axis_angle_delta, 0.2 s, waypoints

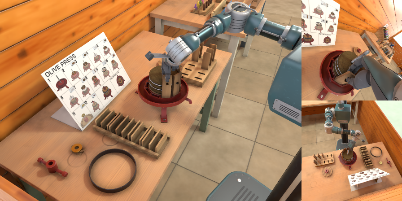R 507 173 204, 0 -2 -100, 80 -60 1, 6, tips 15 36 125, 24 57 125, 7 57 126, -10 43 55, -22 42 51. Base. Camera -67 821 838, 54 -52 -67, -69 -73 1

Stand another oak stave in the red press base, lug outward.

position: 0.0 0.0 -0.7; gripper: 0.0; thumb: 0.2 1.5 -0.5; index: -0.1 -0.6 -0.2; middle: 0.0 -0.8 -0.4; ring: 0.0 0.0 0.0; little: 0.0 0.0 0.0
base: 0.0 0.0 0.0
